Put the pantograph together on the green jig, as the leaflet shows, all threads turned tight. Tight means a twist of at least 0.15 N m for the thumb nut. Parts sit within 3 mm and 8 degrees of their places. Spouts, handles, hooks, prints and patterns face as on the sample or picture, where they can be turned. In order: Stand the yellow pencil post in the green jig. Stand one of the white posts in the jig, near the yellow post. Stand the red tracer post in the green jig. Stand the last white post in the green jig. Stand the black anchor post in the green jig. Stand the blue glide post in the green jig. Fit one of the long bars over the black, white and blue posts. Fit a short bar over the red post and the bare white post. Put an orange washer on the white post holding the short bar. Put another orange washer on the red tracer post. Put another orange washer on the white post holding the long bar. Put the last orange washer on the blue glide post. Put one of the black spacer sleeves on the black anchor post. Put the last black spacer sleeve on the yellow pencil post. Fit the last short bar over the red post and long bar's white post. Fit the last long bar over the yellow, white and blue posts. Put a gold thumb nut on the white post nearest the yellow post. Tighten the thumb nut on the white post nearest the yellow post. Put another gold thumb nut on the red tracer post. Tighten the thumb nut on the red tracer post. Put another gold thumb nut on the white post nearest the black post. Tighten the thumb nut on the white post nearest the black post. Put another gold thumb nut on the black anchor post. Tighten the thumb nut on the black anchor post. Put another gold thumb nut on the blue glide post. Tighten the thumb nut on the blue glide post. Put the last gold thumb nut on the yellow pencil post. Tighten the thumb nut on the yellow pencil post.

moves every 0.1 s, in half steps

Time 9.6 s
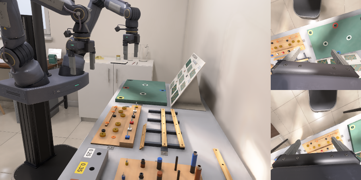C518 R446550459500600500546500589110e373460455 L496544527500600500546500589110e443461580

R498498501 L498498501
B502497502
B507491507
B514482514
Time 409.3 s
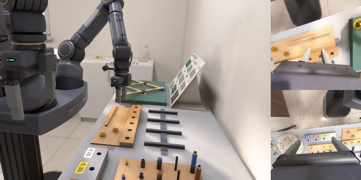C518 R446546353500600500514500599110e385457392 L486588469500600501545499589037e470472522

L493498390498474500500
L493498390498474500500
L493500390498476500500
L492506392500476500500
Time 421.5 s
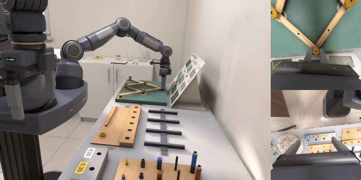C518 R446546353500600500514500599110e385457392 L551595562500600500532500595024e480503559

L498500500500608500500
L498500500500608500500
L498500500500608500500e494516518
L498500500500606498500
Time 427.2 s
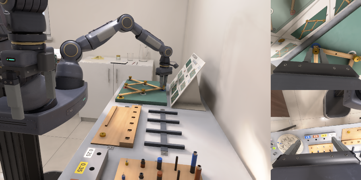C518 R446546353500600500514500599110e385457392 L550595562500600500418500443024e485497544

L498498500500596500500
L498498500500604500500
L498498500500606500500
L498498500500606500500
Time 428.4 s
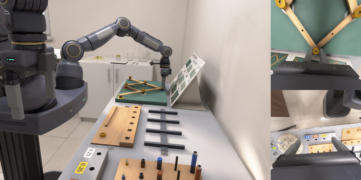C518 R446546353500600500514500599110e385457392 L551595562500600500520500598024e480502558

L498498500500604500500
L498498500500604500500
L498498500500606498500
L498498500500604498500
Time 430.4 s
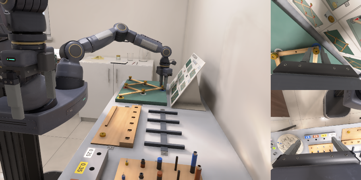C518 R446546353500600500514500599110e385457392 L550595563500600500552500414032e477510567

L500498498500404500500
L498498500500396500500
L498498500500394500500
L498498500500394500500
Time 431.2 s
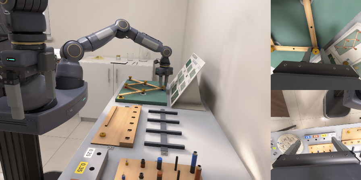C518 R446546353500600500514500599110e385457392 L551595562500600500582500558032e479505562

L498498500500394500500
L498498500500394500500
L498496500500396500500
L498498498500398500500e504494488
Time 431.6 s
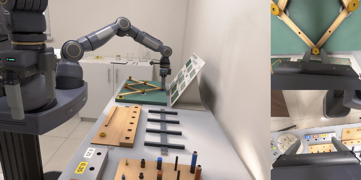C518 R446546353500600500514500599110e385457392 L551595562500600500516500599032e480502558

L498498500500396500500
L498500500498394500500
L498498500500396500500
L498498500500396500500
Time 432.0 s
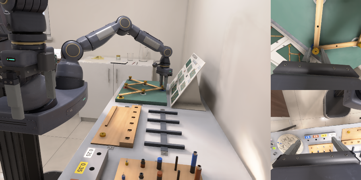C518 R446546353500600500514500599110e385457392 L551595562500600500441500581032e481500554

L498498500500398500500
L498498500500394500500
L498498500500394500500
L498498498500394500500
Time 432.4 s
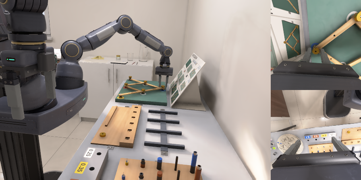C518 R446546353500600500514500599110e385457392 L550595563500600500401500514032e483499550

L498498500500394500500e506496484
L498498500500396500500
L498498500500398498500
L498498500500414498500
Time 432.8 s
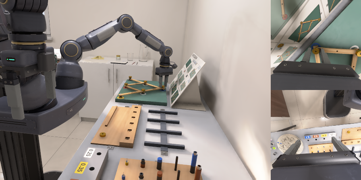C518 R446546353500600500514500599110e385457392 L550595562500600500419500442032e484497546

L498498500500432500500
L498500500500462500500
L500498500500486500500
L498498500
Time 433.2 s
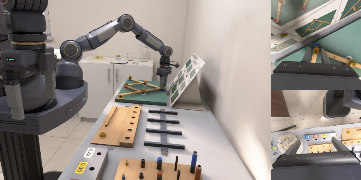C518 R446546353500600500514500599110e385457392 L551595562500600500435500424032e485497544

L498498500500502500468
hold
L498498500500500500500
hold
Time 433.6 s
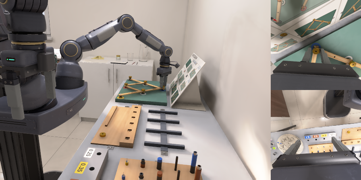C518 R446546353500600500514500599110e385457392 L551595562500600500435500424029e485497544

hold
hold
hold
hold
L498498500500526500500
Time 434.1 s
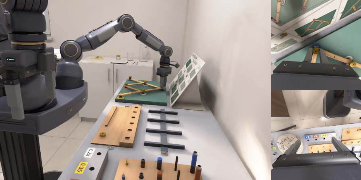C518 R446546353500600500514500599110e385457392 L551595562500600500435500424024e485497544

L498498500500556500500
L498498500500582500500
L498498500500596500500
L498498500500604500500e491508528
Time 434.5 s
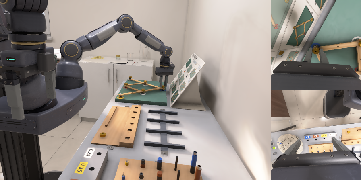C518 R446546353500600500514500599110e385457392 L551595562500600500402500480024e484498547

L498498500500606500500
L498498500500604500500
L498498500500606500500
L498498500500604500500
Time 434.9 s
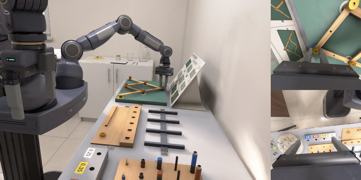C518 R446546353500600500514500599110e385457392 L551595562500600500417500555024e482499552

L498498500500606500500
L498498500500606500500
L498498500500606500500
L498498500500604500500
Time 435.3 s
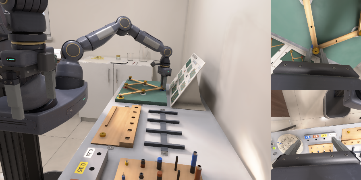C518 R446546353500600500514500599110e385457392 L551595562500600500472500596024e481501556

L498498500500606500500e494514520
L498498500502604500500
L498498500502604500500
L498498500500606500500
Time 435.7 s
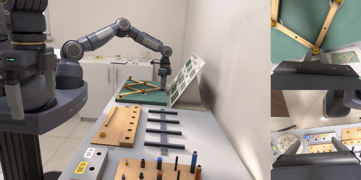C518 R446546353500600500514500599110e385457392 L551595562500600500548500588024e480503559

L498498502500608500500
L498498502500606498500
L498498502500604498500e494514518
L498498500502604500500
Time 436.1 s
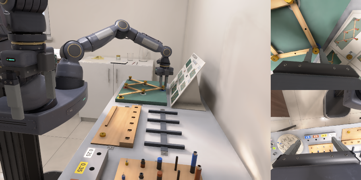C518 R446546353500600500514500599110e385457392 L551595562500600500598500517024e478506563

L498498500502604500500
L498498500500608500500
L498500500500606500500
L498498500500604498500e494514516
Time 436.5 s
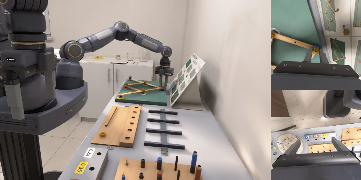C518 R446546353500600500514500599110e385457392 L551595562500600500581500442024e478508565

L498498500500602500500
L498498500500588500500
L498498500500566500510
L498498500500538500508
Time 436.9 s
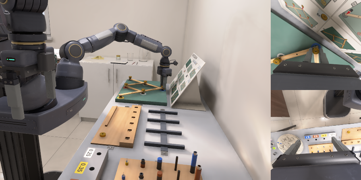C518 R446546353500600500514500599110e385457392 L551595562500600500535500406024e477510567

L498498500500512500500
hold
L498498500500500500500
hold
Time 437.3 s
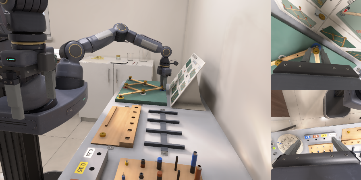C518 R446546353500600500514500599110e385457392 L551595563500600500533500406032e477511568

L498500498500496500500
L498498500500474500500
L498498500500448500500
L498498500500422500500e504496494
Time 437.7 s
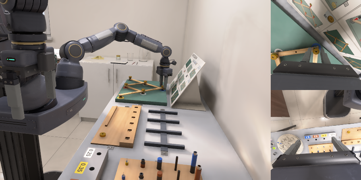C518 R446546353500600500514500599110e385457392 L551595563500600500551500414032e477510567

L498498498500404500500
L498498498500396500500
L498498498500394500500
L498498500500394500500
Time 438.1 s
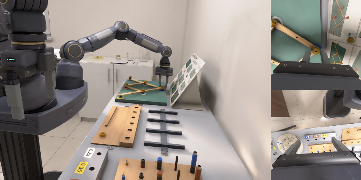C518 R446546353500600500514500599110e385457392 L550596562500600500596500472032e478507565

L498498500500394500500
L498498500500392500500e504492490
L498498500500394500500
L498498500500396500500
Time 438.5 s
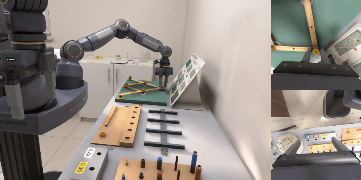C518 R446546353500600500514500599110e385457392 L550595562500600500582500558032e479505562

L498498498500396500500
L498498500500396500500
L498498500500394500500
L500498500500396500500
